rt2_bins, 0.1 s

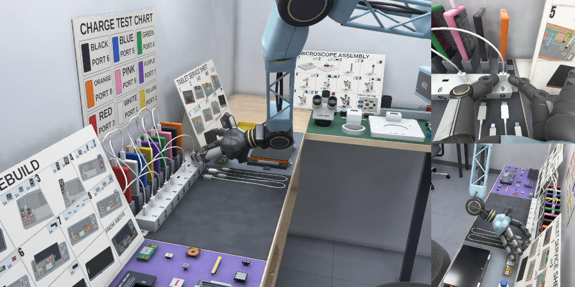R 784 -180 61, 88 -26 -40, -28 -96 1, 18, tips 0 -21 175, 30 126 155, 0 21 178, -30 126 156. Base. Camera 640 1054 574, 7 -93 -36, -100 -8 1

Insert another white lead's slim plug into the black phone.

0 118 130 130 128 128 128 225 128 128 128 128 128 128 128 128 128 128 128 128 128 128 128
